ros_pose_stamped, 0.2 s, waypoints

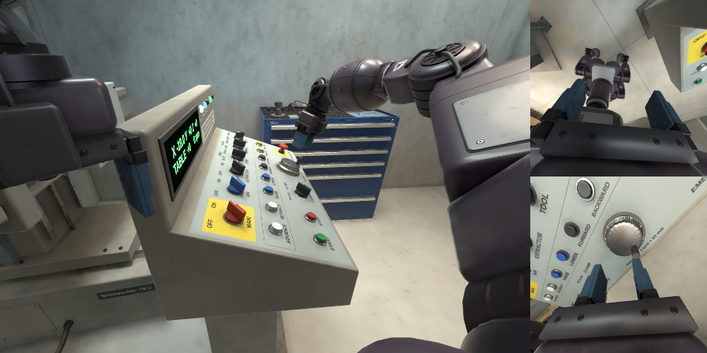R 617 -698 1029, 24 25 -94, 3 -97 -25, 42. L 452 -77 1161, 0 0 -100, 0 -100 0, 94. Camera 249 -70 1273, 57 -68 -45, -77 -64 0
right_pose: {position: {x: 0.6172, y: -0.6978, z: 1.0294}, orientation: {x: -0.984, y: -0.001, z: -0.120, w: 0.129}}
right_gripper: {position: 0.0419}
left_pose: {position: {x: 0.4523, y: -0.0769, z: 1.1606}, orientation: {x: 1.000, y: 0.000, z: 0.001, w: 0.000}}
left_gripper: {position: 0.0940}

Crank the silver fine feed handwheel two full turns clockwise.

right_pose: {position: {x: 0.6204, y: -0.7172, z: 0.9874}, orientation: {x: -0.985, y: -0.003, z: -0.121, w: 0.125}}
left_pose: {position: {x: 0.4527, y: -0.0769, z: 1.1603}, orientation: {x: 1.000, y: 0.000, z: 0.000, w: 0.000}}
